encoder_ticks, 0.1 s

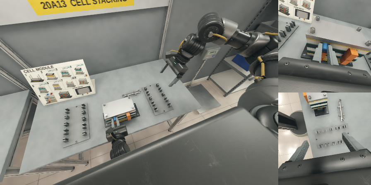R joints 84 64 -73 119 -81 12 56, 453 -324 1171, 8 37 -92, 100 0 8, 100. L joints -15 -2 -59 113 62 -17 -22, 387 35 984, 94 -1 -35, -2 -100 0, 16. Torso joints 914. Base. Camera 119 -26 1600, 55 -21 -81, -35 -94 0
3001,2779,1223,3402,1127,2187,2683,100,1875,2030,1374,3330,2758,1859,1799,16,914,0,0,2048

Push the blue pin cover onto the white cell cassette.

3001,2779,1223,3402,1128,2187,2683,100,1875,2030,1374,3330,2758,1859,1799,30,914,0,0,2048
